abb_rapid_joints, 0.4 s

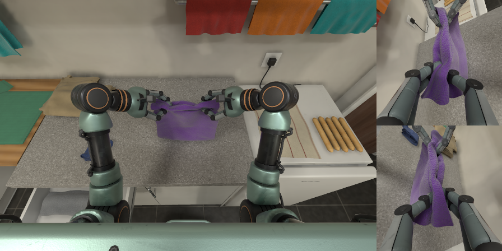R joints 12 -8 125 36 -102 4, 503 -59 390, 42 67 -61, 82 1 58, 4, tips 0 -16 146, 12 3 148, -12 7 148. L joints 11 -4 127 37 -101 6, 502 77 389, 44 -64 -63, -82 0 -58, 1, tips 0 14 146, 12 -2 148, -12 -6 147. Torso joints 840. Base. Head 0 56. Camera 124 0 829, 56 0 -83, 0 -100 0
T_ROB_R: MoveAbsJ [11.8,-7.7,125.3,35.8,-101.8,3.9], vmax, fine, tool0;
T_ROB_R: g_MoveTo 4.0;
T_ROB_R: Set_thumb [0.0,-15.9,146.3];
T_ROB_R: Set_index [11.5,3.3,148.1];
T_ROB_R: Set_middle [-11.5,7.0,147.6];
T_ROB_L: MoveAbsJ [11.5,-4.1,126.8,36.8,-101.3,6.3], vmax, fine, tool0;
T_ROB_L: g_MoveTo 0.8;
T_ROB_L: Set_thumb [0.0,13.7,145.8];
T_ROB_L: Set_index [11.5,-2.4,147.8];
T_ROB_L: Set_middle [-11.5,-6.0,147.4];
Set_torso [840.1];
Set_base [0.0,0.0,0.0];
Set_head [0.0,56.1];

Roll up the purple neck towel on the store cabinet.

T_ROB_R: MoveAbsJ [13.0,-6.9,130.7,38.6,-103.1,5.7], vmax, fine, tool0;
T_ROB_R: g_MoveTo 0.0;
T_ROB_R: Set_thumb [0.0,-1.3,141.2];
T_ROB_R: Set_index [11.5,-8.6,142.8];
T_ROB_R: Set_middle [-11.5,-4.5,142.6];
T_ROB_L: MoveAbsJ [12.8,-0.2,131.3,43.9,-100.4,9.5], vmax, fine, tool0;
T_ROB_L: g_MoveTo 0.0;
T_ROB_L: Set_thumb [0.0,1.5,140.8];
T_ROB_L: Set_index [11.5,8.8,142.5];
T_ROB_L: Set_middle [-11.5,4.4,142.9];
